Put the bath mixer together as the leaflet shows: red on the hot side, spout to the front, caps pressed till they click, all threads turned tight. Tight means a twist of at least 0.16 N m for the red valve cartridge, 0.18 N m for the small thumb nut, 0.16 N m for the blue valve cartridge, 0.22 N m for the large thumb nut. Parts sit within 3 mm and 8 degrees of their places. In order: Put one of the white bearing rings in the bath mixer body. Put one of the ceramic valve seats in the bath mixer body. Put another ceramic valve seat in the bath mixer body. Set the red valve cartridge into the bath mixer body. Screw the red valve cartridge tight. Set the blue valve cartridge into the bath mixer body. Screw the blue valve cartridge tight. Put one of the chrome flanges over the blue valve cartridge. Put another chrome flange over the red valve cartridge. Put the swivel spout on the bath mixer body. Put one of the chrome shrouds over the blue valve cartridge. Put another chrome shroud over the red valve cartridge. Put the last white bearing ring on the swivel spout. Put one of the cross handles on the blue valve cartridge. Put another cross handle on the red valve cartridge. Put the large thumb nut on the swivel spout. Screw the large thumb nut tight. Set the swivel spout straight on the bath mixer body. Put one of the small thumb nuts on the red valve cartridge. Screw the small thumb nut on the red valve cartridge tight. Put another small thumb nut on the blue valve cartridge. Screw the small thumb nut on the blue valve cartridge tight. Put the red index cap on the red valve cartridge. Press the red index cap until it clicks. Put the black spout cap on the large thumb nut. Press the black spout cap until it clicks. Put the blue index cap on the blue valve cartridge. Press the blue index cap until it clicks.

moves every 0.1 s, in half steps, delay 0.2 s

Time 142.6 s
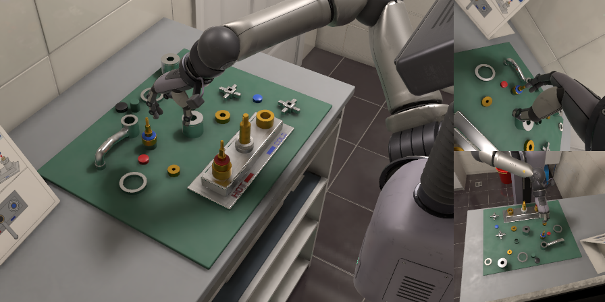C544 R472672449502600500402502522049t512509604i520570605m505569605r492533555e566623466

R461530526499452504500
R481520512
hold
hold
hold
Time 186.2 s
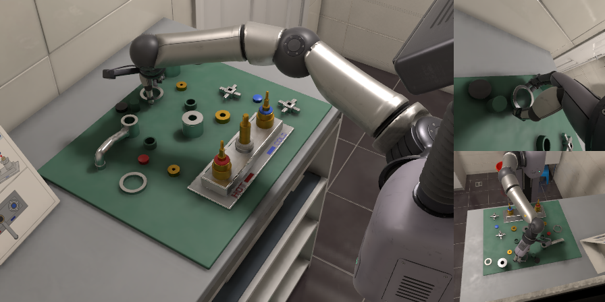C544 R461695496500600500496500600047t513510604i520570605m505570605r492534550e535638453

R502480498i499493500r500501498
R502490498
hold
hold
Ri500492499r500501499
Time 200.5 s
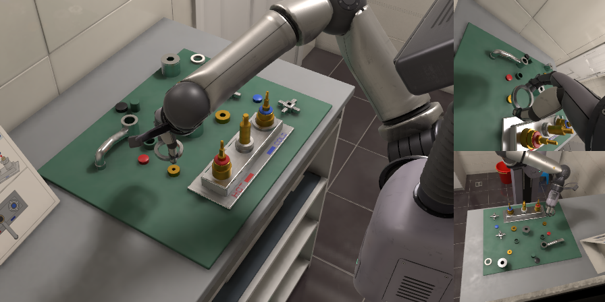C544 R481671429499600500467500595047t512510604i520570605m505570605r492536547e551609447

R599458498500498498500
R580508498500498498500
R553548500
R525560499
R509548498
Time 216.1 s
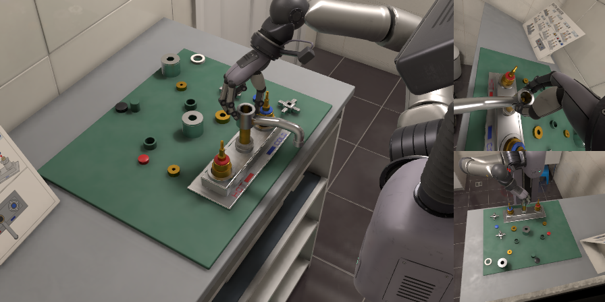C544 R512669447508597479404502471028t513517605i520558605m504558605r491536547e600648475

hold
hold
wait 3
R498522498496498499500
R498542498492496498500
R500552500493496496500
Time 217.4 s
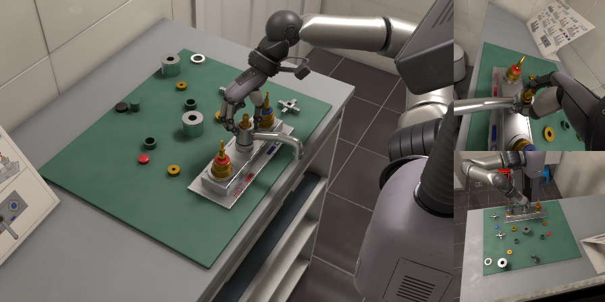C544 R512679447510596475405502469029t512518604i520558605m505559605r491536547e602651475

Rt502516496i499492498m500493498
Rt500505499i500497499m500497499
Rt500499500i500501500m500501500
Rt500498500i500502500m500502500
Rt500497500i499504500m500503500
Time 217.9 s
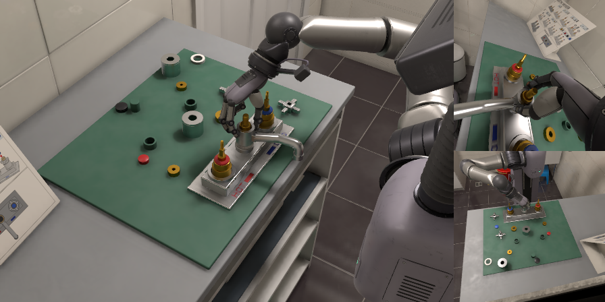C544 R512679447510596475405502469031t511516604i520559605m505560605r491536547e602651475

Rt500496500i499504500m500504500
Rt501490500i500512500m500512500r500499504
Rt501488500i500515500m500515500r501497505
Ri500512500r501498506
Rt501495500m500506500r500499505
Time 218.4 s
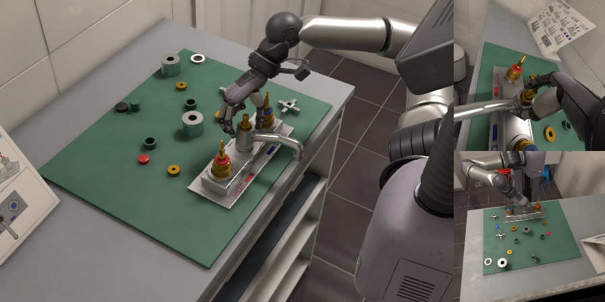C544 R512679447511596475405502469056t512505605i520574606m505574606r491534551e601651475

hold
Rr500500502
R498496500
R492482508502504500500r500500501
R484466525503512503500
R469470554505524503500
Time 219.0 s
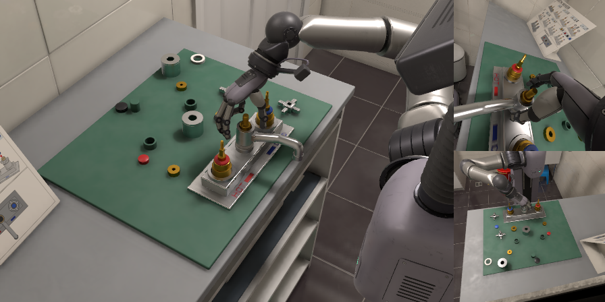C544 R512679447511596475405502469063t513502605i519577606m505577606r492534555e601650475

R453486582508534502500
R442502600510542502500
R437508607512546501500
R436510609514548501500
R436510610514548501500e452474501
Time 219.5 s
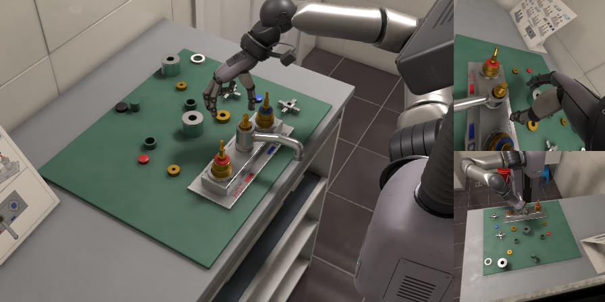C544 R502676464503598479400502493063t513502605i519577606m505577606r491534555e597646475

R436510610514546501500
R436512610514546501500
R436510610515548499500
R434510610515548497500
R434510610513548497500
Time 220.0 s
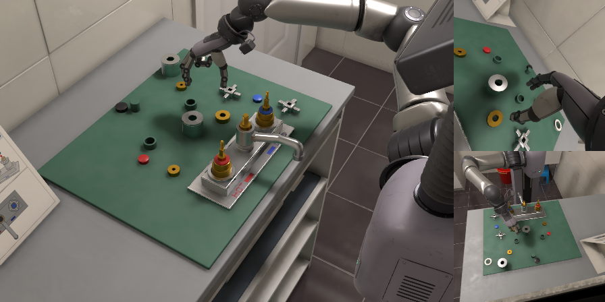C544 R490678486498599487403502524063t513502605i519577606m505577606r491534555e585639475

R434512610513546497500
R437512607513546497500
R440514599513544497500
R452520577509534496500
R465524554507524497500
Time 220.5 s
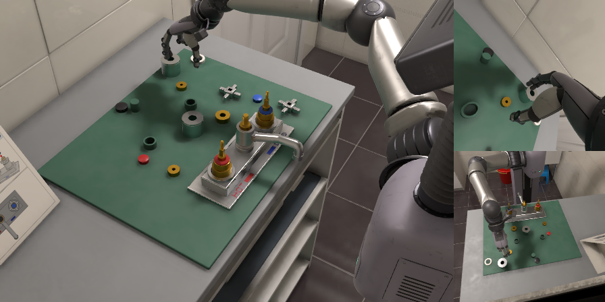C544 R476681511499600496417501556063t513502605i519577606m505577606r491534555e563635470

R481520529504514499500
hold
hold
R500498498502500500500
hold
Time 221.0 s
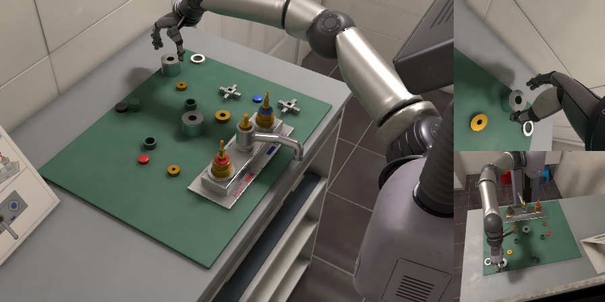C544 R470685520500600500426500568063t513502605i519577606m505577606r491534555e552639467

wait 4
R502496498
hold
hold
hold
R502516498
R503536497
R503544497
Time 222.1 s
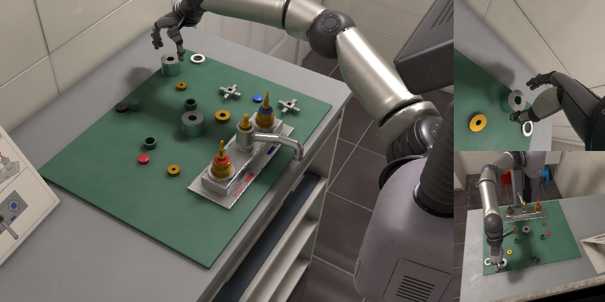C544 R470684520500600500426500568063t513502605i519577606m505577606r491534555e553639467

R500536498e503520507
R500518498
hold
hold
hold
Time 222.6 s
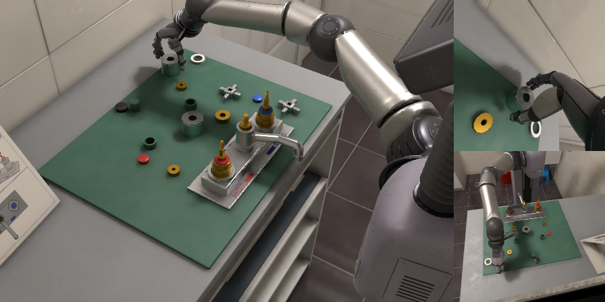C544 R470692520500600500426500568063t513502605i519577606m505577606r491534555e553642468

Rt500508500i500493500m500492500
Rt500512500i500490500m500488500
Rt500511500i500490500m500488500
Rt500510500i500489500
Rt500503500i500495500
Rt500501499i500499499m500498499
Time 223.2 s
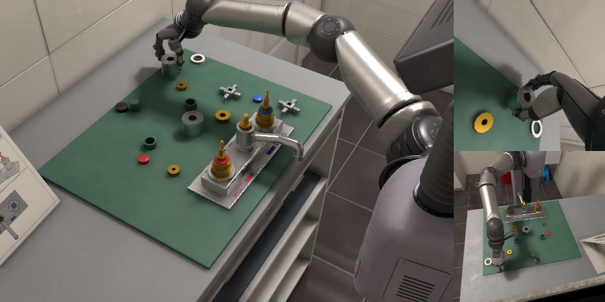C544 R470692520500600500426500568041t513512605i520566606m505566606r491534555e553642468

Rt501508499i500497499m500495498r500500499
Rt501515498i500494499m500492498r500500497
R500496498t501518497i499493499m500492498
R500490498t501518497i499491499m500490498
R500482498r500500498
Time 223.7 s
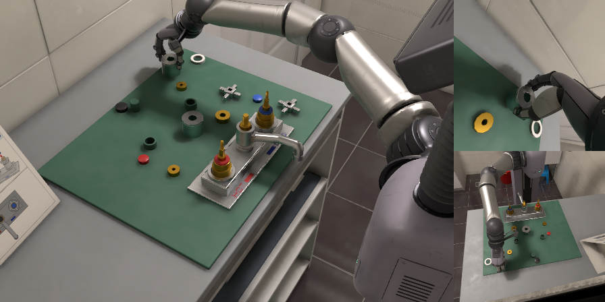C544 R470692520500600500426500568040t513513605i520565605m505565605r491534554e553642468

R501474496r500500498
R503468497r500500498
R503464497
R500470498r500501498
R500480498
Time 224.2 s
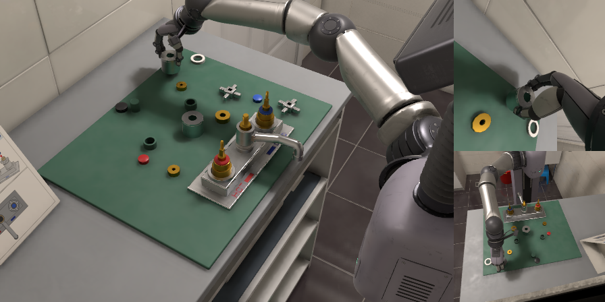C544 R471688520500600500426500568039t513513605i520564605m505564605r491534551e553640468

hold
Rr500501498
hold
hold
R517484481
R535472463
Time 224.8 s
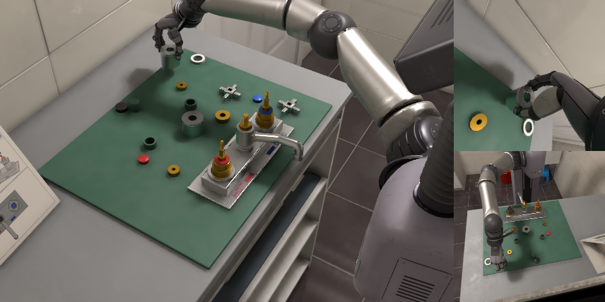C544 R471685520500600500426500568039t513513605i520564605m505564605r491536548e553639467

R559458438
R577454421e615460524
R586454409e622474522
R589454405e617492516
R590454404498502498500e610504511
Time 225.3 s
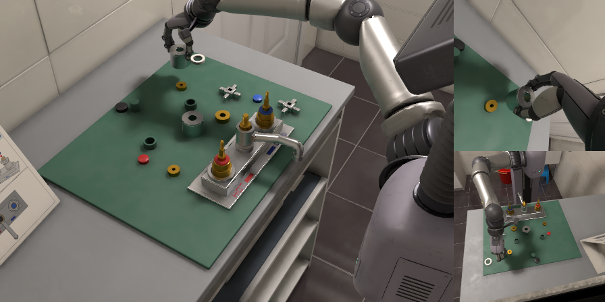C544 R482678508499600501426499568039t513513605i520564605m506564605r491536547e573631471

R590452404e601520509
R592452404
R592452404e578548508
R590452404e564562508
R589452405e550564507
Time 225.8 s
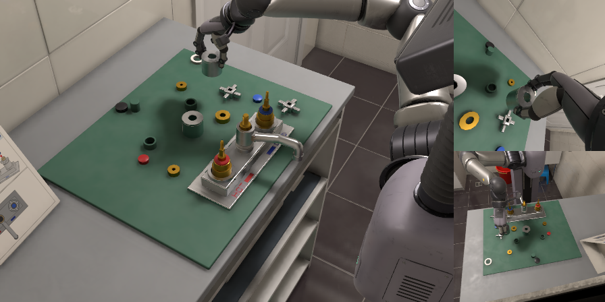C544 R500669490500600500427499568039t513513605i520564605m506564605r491536547e594636474

R588454409e538556505
R586460413500502498500
R572476426
R556490445
R532500468
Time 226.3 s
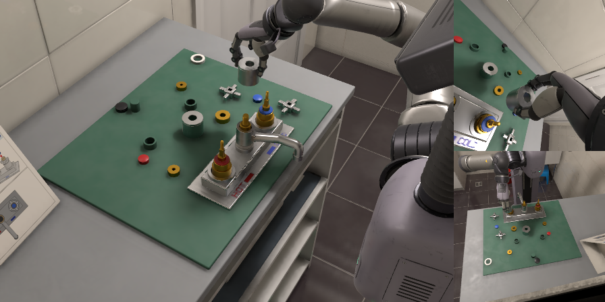C544 R520660469499600501427499569039t513513605i520564605m506564605r491536547e603647474

R514502485
hold
hold
hold
hold
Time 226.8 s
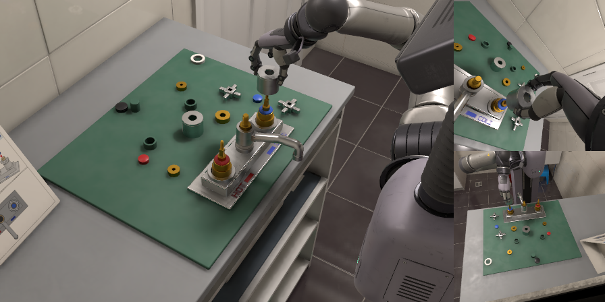C544 R524660465500600500427500569039t513513605i520564605m506564605r491536547e605649474

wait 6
R498498498
hold
hold
R498512498
R497526497
R497544497
R498556500
R500564498498500500500
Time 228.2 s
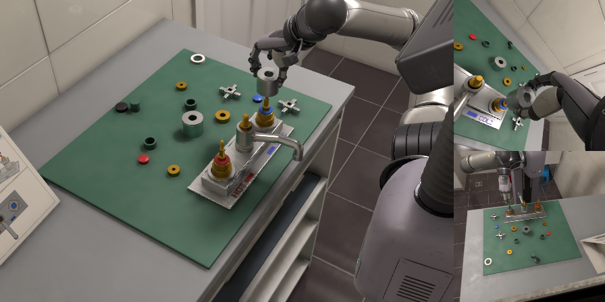C544 R524663465500600500427500569039t513513605i520564605m506564605r491536547e605650474

R500564498
R498556498
R498542498
R498530498
R500522498
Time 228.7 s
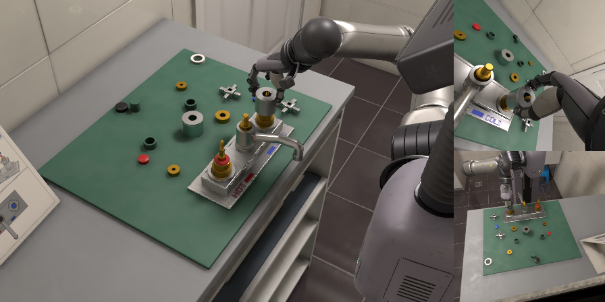C544 R524676465500600499427501569039t513513605i520564605m506564605r491536547e608657474

R500520498
R500520498
R498514498
hold
R498502498
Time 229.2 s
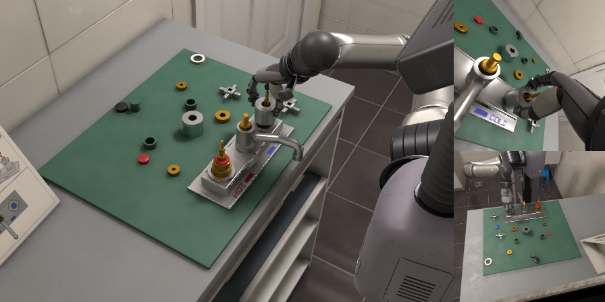C544 R524681465500600500427501569039t513513605i520564605m506564605r491536547e609660473

R498502498500500500500
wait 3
Rt501509499i499496499m500495499
Rt501500500i500499500m500499500
Rt500499500i500502500m500501500
Rt500498500i500503500m500503500
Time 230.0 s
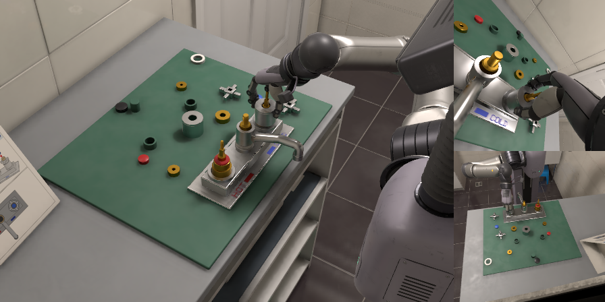C544 R524681465500600500427500569040t512512605i520565605m505564605r491536547e609660473

Rt500497500i500504500m500504500
Rt500493500i500508500m500509500r500499502
Rt501491500i500509500m500510500r500499504
Rt501493500r500499504
Rm500503500r500499505
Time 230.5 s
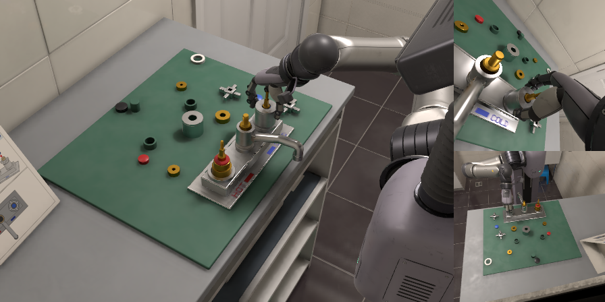C544 R524681464500600500427500569056t512505605i520573605m505573606r491535549e609660473

Rt500499500r500499504
R496486499
R490462500r500500502
R463452502
R425462503
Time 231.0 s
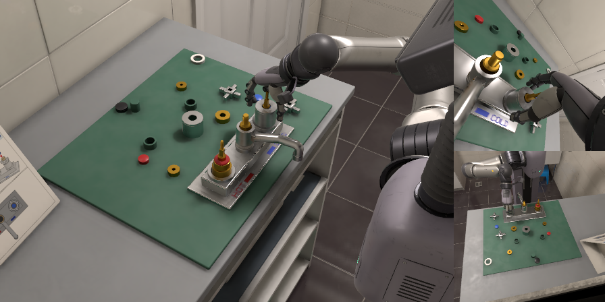C544 R524680465500600499427500569062t513502605i520576605m505577606r491534554e608659473

R390488504
R373512506500498500500
R370528505e392422496
R373536506
R390540504502498502500
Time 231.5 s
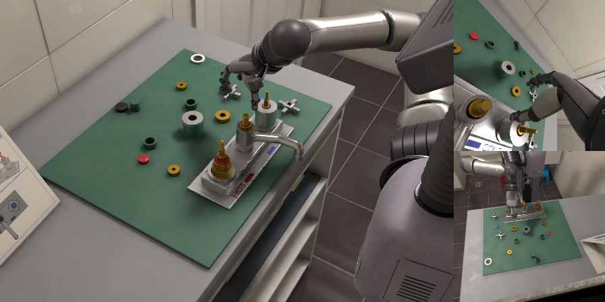C544 R505676466501600499427501568062t512502605i520576605m505577606r491534555e591638475

R417540504
R449534501
hold
R492508498
hold
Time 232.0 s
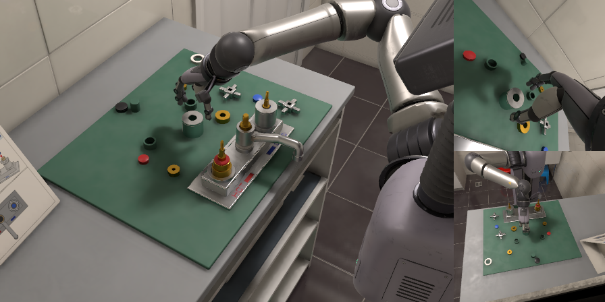C544 R485684467501600500426501568062t512502605i520576605m505577606r491534555e575633473

hold
hold
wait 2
R502516498
R504534499
R504542499
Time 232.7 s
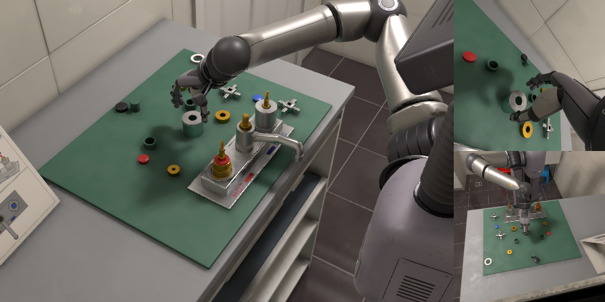C544 R485685467500600500426500568062t512502605i520576605m505577606r491534555e575633473

R502536500
R500520498
hold
hold
hold
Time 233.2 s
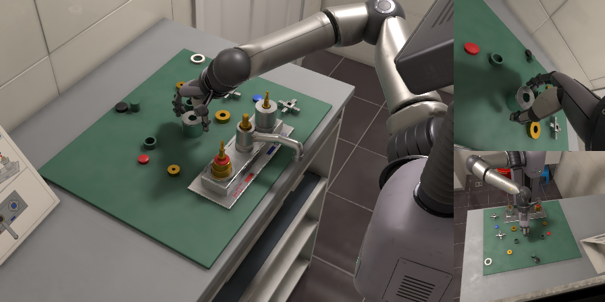C544 R486692467500600500426500568062t512502605i520576605m505577606r491534555e575635473

Rt500503500i500496500m500496500
Rt500511500i500488500m500488500
Rt500511500i500488500m500488500
Rt500511500i500489500m500488500
Rt500509500i500495500m500494500
Rt500502500i500499500m500499499
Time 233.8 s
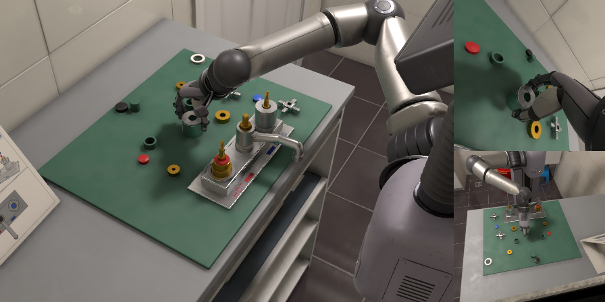C544 R486692467500600500426500568043t513511605i520566605m505566606r491534555e575635473

Rt501509499i499496499m500496498r500500498
Rt501515497i499493498m500493497
Rt501517497i499492499m500492498r500500497
R498494498t501518497i499490499m500490498
R500486498r500500498
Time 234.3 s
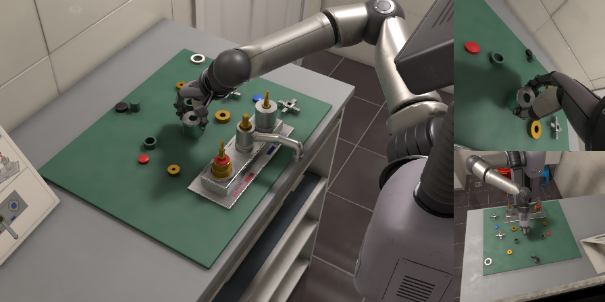C544 R486692467500600500426500568039t513512605i520564605m505564605r491534554e575635473

R500478498i499490498r500500498
R500472498r500500498
R500468498
R498466498r500501498
R498474498
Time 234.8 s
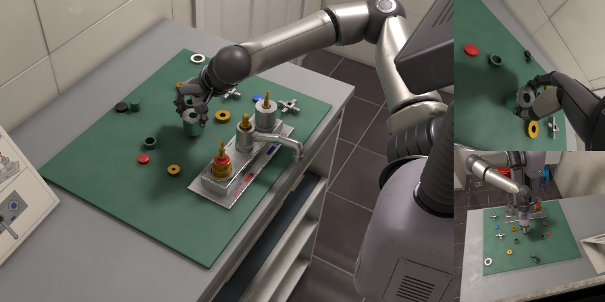C544 R486689467500600500426500568039t513512605i520563605m506563605r491534551e576634473

hold
Rr500501498
hold
hold
R507484485
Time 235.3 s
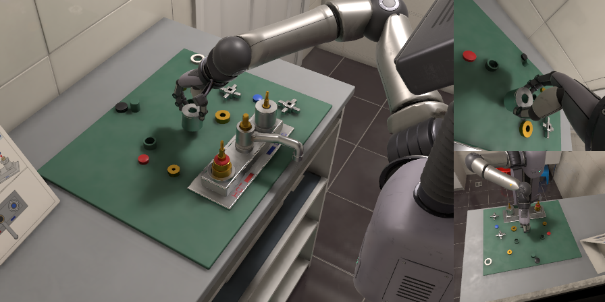C544 R486685467500600500426500568039t513512605i520563605m506563605r491535548e576633473

R513468468500498500500
R523448444e511488496
R529436427500496500500
R534430415
R535426411500496500500
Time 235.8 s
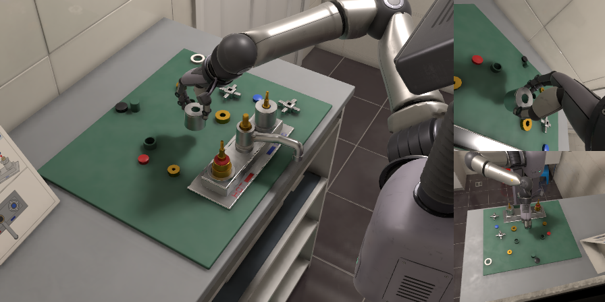C544 R489678460500600500426500567039t513512605i520563605m506563605r491536547e577631472

R535426410
R535428410500496498500
R535434410
R534446413498496500500
R529468425
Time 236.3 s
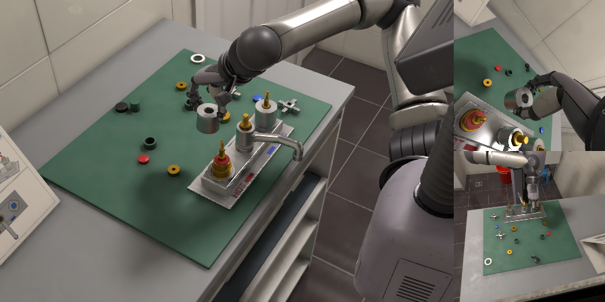C544 R497661439500600500424500565039t513512605i520563605m506563605r491536547e578622468

R524488442500498500500e492484490
R514498466e491492494
R506502483
hold
hold
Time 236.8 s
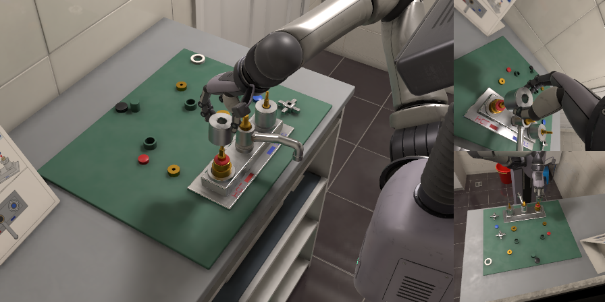C544 R501659430500600500423500564039t513512605i520563605m506563605r491536547e577617465

hold
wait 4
R498510498
R498524498500498500500
R498544498
R500556498
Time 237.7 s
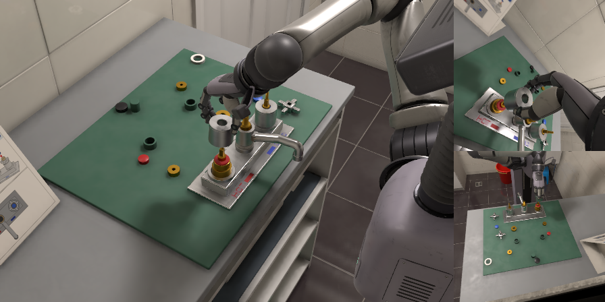C544 R501662429500600500423500564039t513512605i520563605m506563605r491536547e576618465

R500564498
R500564498
R498554498
R498540498
R501530496
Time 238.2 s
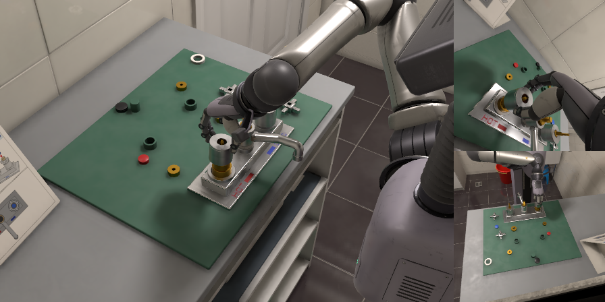C544 R501674430500600500423500563039t513512605i520563605m506563605r491536547e574621467

R500524498e492512506
R500522498e492514506
R498520500
R498512498
hold
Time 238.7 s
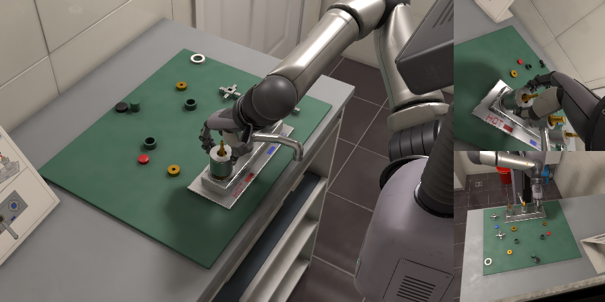C544 R501679429500600500423500563039t513512605i520563605m506563605r491536547e572623468

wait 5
Rt501509499i499496499m500496499
Rt499500500i500499500m500499500
Rt500498500i500501500m500501500
Rt500498500i500503500m500503500
Rt500497500i500504500m500504500
R500500498t500493500i500509500m500510500r500499502
Rt500495500m500508500r500499504
Rt500498500r500499504
